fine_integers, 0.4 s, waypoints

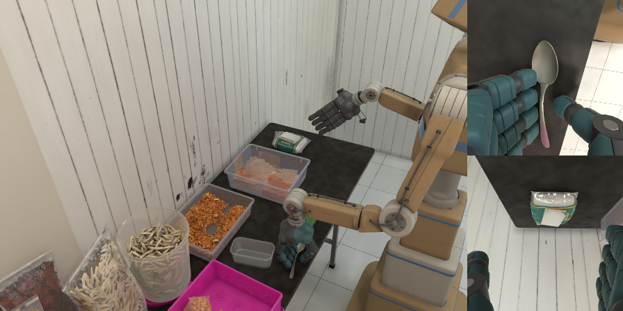R 575 -304 966, 77 0 -64, 0 100 0, 156, tips 0 -96 181, 43 93 184, 14 93 184, -14 93 184, -43 93 184. L 399 397 777, -4 -1 -100, -98 -18 4, 21, tips 0 25 181, 43 -22 183, 14 -22 183, -14 -22 183, -43 -22 183. Camera -29 1410 2031, 45 -68 -58, -85 -52 -6
57546,-30379,96650,6,22684,-12,15640,0,-9584,18062,4273,9288,18366,1424,9288,18366,-1424,9288,18366,-4273,9288,18366,39904,39691,77710,23948,-19881,-357,2101,0,2530,18070,4273,-2151,18326,1424,-2151,18326,-1424,-2151,18326,-4273,-2150,18326

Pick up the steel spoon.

57556,-30355,96656,4,22685,-19,15640,0,-9581,18064,4273,9284,18368,1424,9284,18368,-1424,9284,18368,-4273,9284,18368,39880,39590,77625,23889,-19848,-351,1049,0,1930,17970,4273,-1742,18326,1424,-1742,18326,-1424,-1742,18326,-4273,-1741,18326
